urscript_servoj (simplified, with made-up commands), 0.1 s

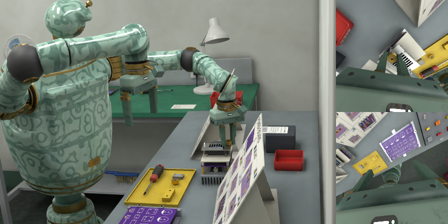R joints 129 29 -103 95 -98 110 -152, 464 -121 345, 0 0 -100, 0 -100 0, 110. L joints 94 49 -95 91 119 -100 34, 519 287 130, -1 0 -100, -63 -78 0, 25. Torso joints 334. Base. Camera 1280 -1210 754, -53 80 -29, 84 53 -8
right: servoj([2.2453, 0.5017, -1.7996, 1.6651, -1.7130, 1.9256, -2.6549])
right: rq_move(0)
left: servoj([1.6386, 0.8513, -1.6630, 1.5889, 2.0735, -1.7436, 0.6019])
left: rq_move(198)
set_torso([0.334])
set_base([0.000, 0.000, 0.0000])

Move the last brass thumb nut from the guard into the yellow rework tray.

left: servoj([1.6869, 0.8432, -1.7323, 1.5853, 2.0845, -1.7040, 1.1007])
left: rq_move(254)
set_base([0.000, 0.000, 0.0001])
